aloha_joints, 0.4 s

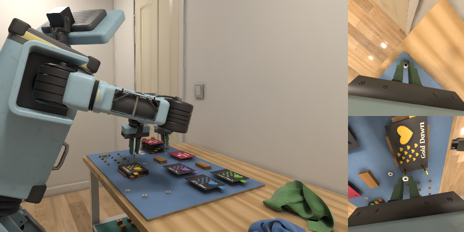R joints 99 16 -87 110 74 -80 4, 385 43 83, 0 23 -97, -100 1 0, 15. L joints 104 22 -94 37 79 -68 -132, 707 330 27, 19 14 -97, 50 -87 -2, 13. Torso joints 427. Base. Camera -22 -947 358, 52 85 -11, 85 -53 1
[1.807, 0.389, -1.647, 0.646, 1.387, -1.195, -2.300, 0.12, 1.727, 0.273, -1.526, 1.920, 1.299, -1.399, 0.073, 0.13, 0.427, 0.000, 0.000, 0.000]

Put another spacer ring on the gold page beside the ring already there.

[1.807, 0.390, -1.647, 0.647, 1.387, -1.195, -2.299, 0.00, 1.699, 0.272, -1.575, 1.896, 1.257, -1.352, 0.062, 0.00, 0.427, 0.000, 0.000, 0.000]
